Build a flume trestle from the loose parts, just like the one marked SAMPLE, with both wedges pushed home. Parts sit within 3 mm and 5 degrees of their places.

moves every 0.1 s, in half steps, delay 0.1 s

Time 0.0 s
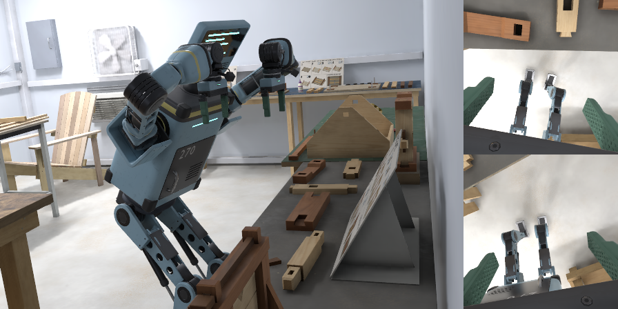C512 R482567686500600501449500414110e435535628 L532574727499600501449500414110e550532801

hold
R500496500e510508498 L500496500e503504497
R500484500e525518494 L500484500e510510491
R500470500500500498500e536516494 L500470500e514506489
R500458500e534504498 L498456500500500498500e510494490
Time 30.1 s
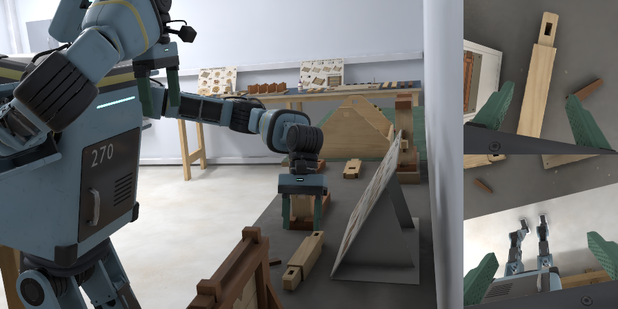C512 R464534513500600501467501405110e433515452 L530619549485593466408500540065e505559637

hold
hold
L498522500
L497544497498498502500
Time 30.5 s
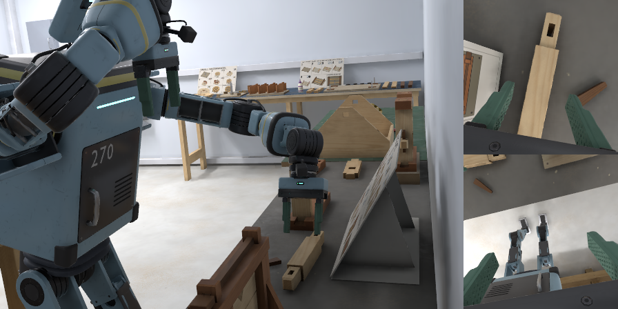C512 R464534513500600501467501406110e433515452 L531621549486593466408500539065e505561636

L496554491
L495550487
L493548485
L492546483
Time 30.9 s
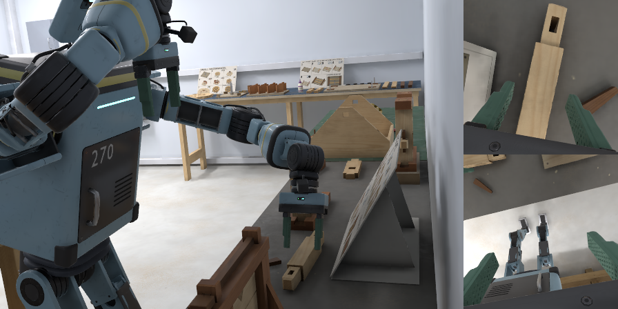C512 R464534513500600501467501406110e433515452 L529632547485592465408499538065e503567632

L495534487
L498522490
hold
hold
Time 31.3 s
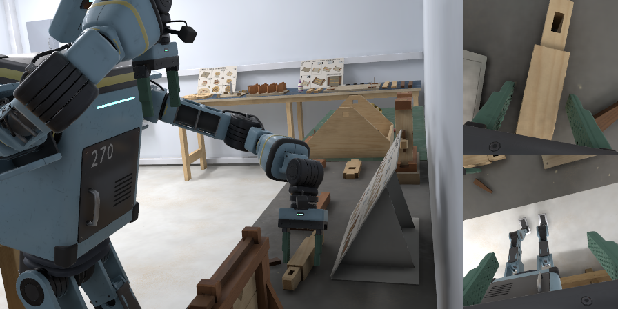C512 R464534513500600501467501406110e433515452 L528639544485592465408499538065e502570629

L500500502
L500500500500500500461
hold
L500500500
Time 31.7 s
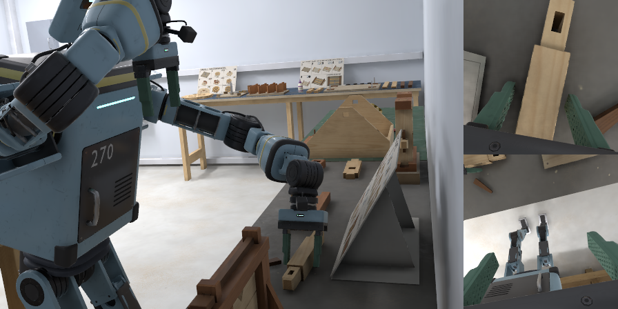C512 R464534513500600501467501405110e433515452 L528639544485592465408500538048e502570629

hold
hold
hold
L500490500
L500472500
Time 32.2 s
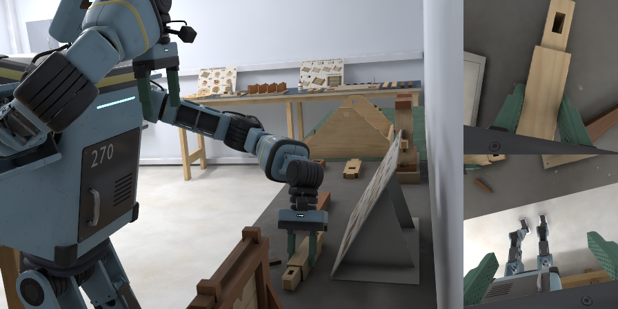C512 R464534513500600501467501406110e433516452 L528638544485592465408499538038e502570630

L500456500e510474510
L500452500
L500462500
L498482500
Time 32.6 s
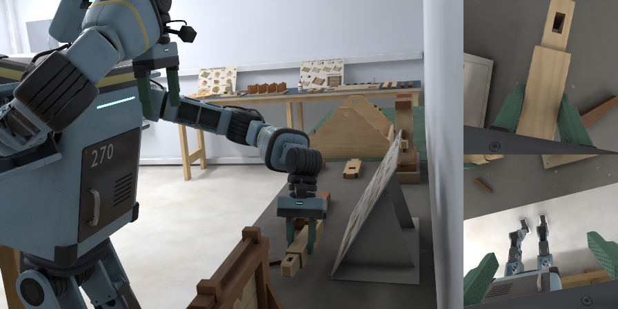C512 R464534513500600501467501405110e433515452 L528629544485592465408500538038e504565632

hold
hold
hold
L500482492500498498500
L498460484499496494500
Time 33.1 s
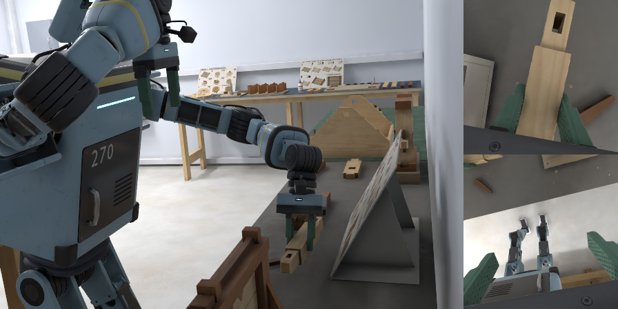C512 R464534513500600501467501406110e433515452 L528629544485592465408499538038e504565632

L494436475498494492500
L493422469496490493500
L491410463496490493500e512454491
L491406461496490491500e511450485
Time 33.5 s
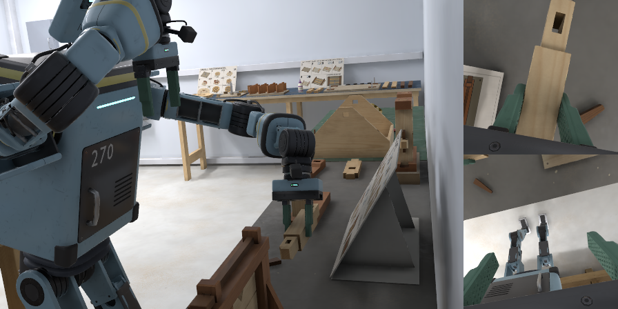C512 R464534513500600501467501406110e433516452 L527614538492592462406506532038e506557631

L491406459496490491500e508452482
L491410461494492491500e506456480
L493428471496494493500e502464483
L496446481497494495500e501472487
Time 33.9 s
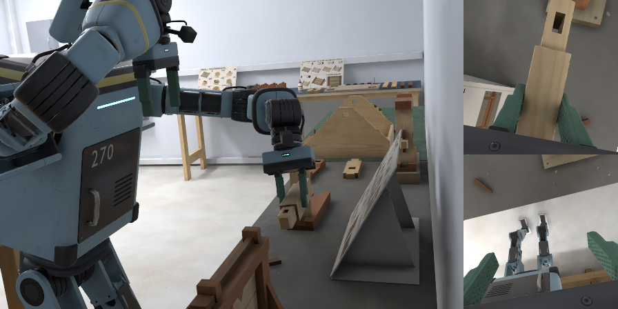C512 R464534513500600501467501406110e433516452 L526596530501591459404512526038e507549628

L497472488
L499492496
hold
hold
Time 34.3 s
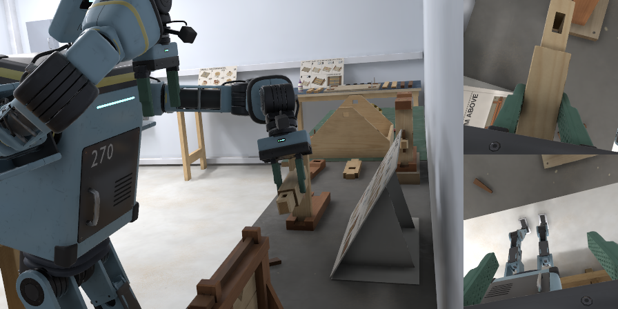C512 R464534513500600501467501406110e433515452 L525589528504590458404515523038e507545626

hold
B500502500
B501504500
B501507500
B502511500
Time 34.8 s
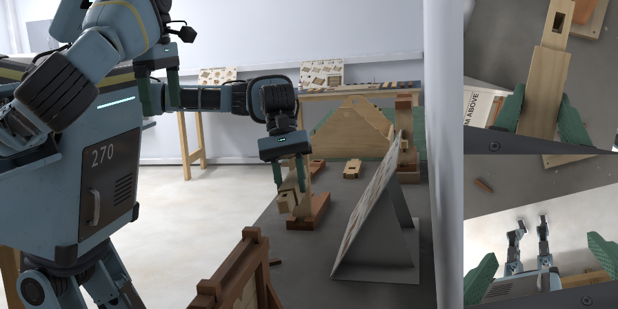C512 R464534514500600501467501406110e433515453 L526589528504591458404515523038e508545627

B502514500
B503516500
B503519500
B503521500
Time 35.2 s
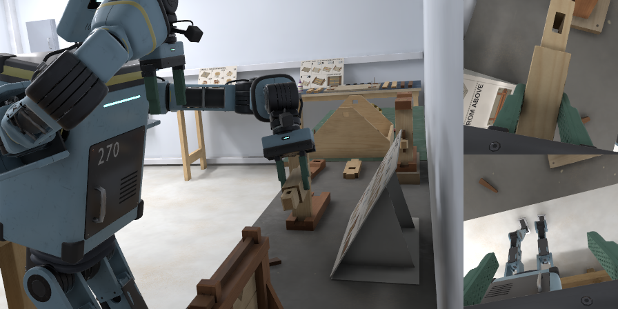C512 R468534520500600501467501406110e437515459 L529589534504590458404515523038e512545633

B504524501
B504526501
B505529500
B505531500
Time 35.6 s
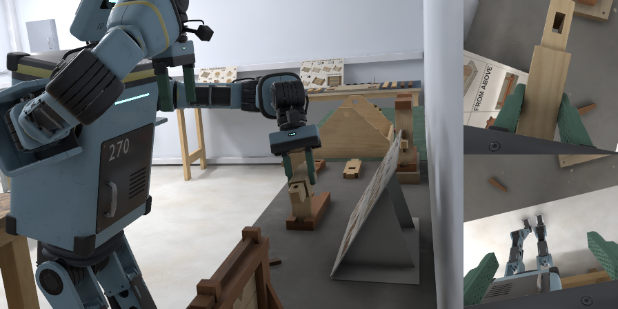C512 R473534530500600501467501405110e442515470 L534589544504591458404515523038e517545644

B505532500
B505533500
B506535501
B506537501
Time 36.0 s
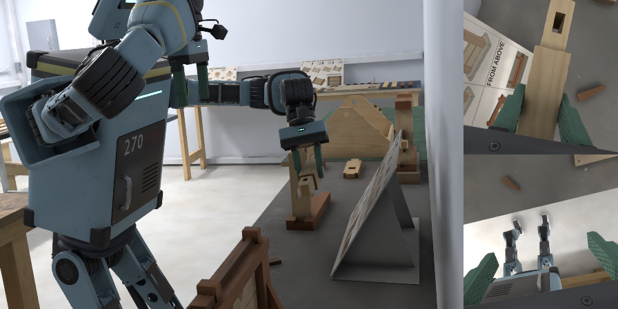C512 R480534543500600501467501405110e450515483 L541589557504590458404515523038e524545657

B506538500
B506538500
B506538501
B506539501
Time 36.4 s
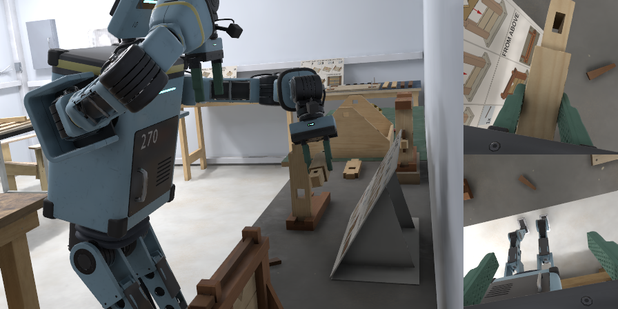C512 R488534558500600501468501405110e458515498 L549589573504590458404515523038e532545673

B506539500
B506539500
B506539500
B506538500
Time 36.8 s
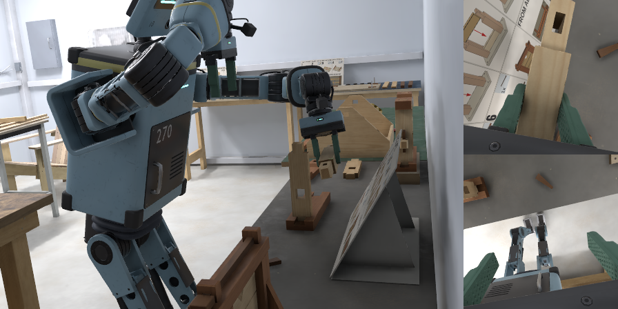C512 R495534572500600501468501405110e464515510 L556589586504590458404515523038e538545684

B506537501
B506535501
B506534500
B505533500
